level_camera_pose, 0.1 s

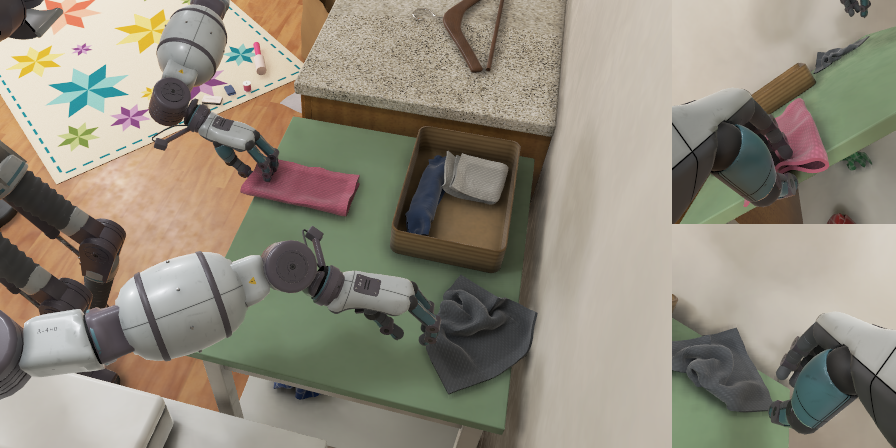R 120 966 591, 43 90 -10, 88 -44 -20, 30, tips 21 33 153, 30 83 155, 6 83 155. L -181 1061 1061, 42 90 -12, -86 44 24, 20, tips 21 -37 153, 30 -78 154, 6 -76 154. Camera 1079, 0 76 65, 100 1 0
R530742398543590490588456480030t500500500i500500500m500500500 L455765515542590488414544524020t500500500i500500500m500500500

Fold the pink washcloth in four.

R530742398543590490588456480031i500499500 L456764515534594491410535525012t500497500i500504500m500505500
